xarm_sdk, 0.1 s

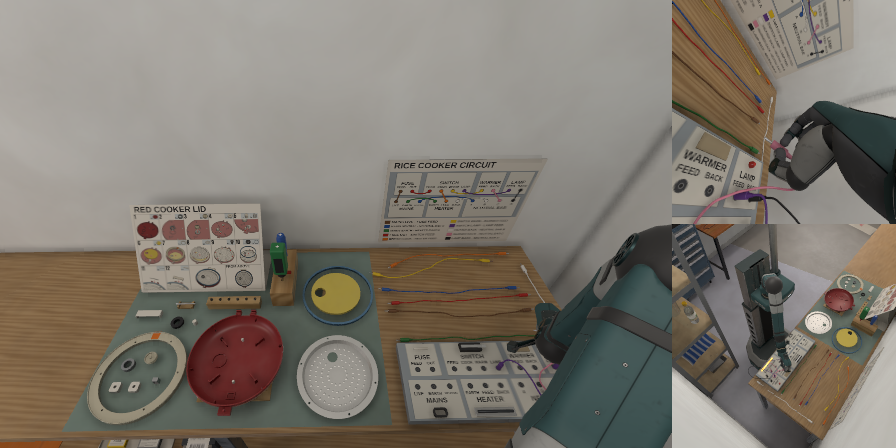R 500 -323 134, 10 -45 -89, 96 -19 20, 1, tips 19 34 107, 19 55 109, 6 45 63. Base. Camera 23 182 883, 74 8 -66, 10 -99 0
arm.set_servo_cartesian([500.4, -323.2, 134.3, 167.3, 24.7, 73.7])
arm.set_gripper_position(11)
arm.move_thumb(19.3, 34.0, 107.2)
arm.move_index(18.6, 55.4, 109.0)
arm.move_middle(6.2, 45.1, 62.7)
base.move(0.0, 0.0, 0.0)

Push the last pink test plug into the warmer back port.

arm.set_servo_cartesian([513.0, -321.0, 130.4, 167.1, 16.9, 68.4])
arm.set_gripper_position(0)
arm.move_thumb(19.7, 46.0, 100.3)
arm.move_index(20.4, 45.4, 102.9)
arm.move_middle(6.2, 45.1, 62.5)
base.move(-0.1, 0.0, 0.0)
